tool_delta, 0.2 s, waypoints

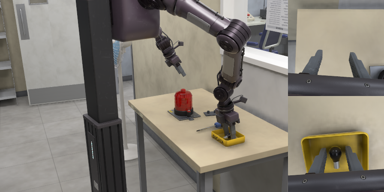R 339 676 1474, 16 99 6, 38 0 -92, 38. L 187 531 2043, 49 86 13, 25 0 -97, 55. Base. Camera 1476, -2 31 95, 100 5 0

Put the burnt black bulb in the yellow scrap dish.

R500500500 L500500500 B500500500
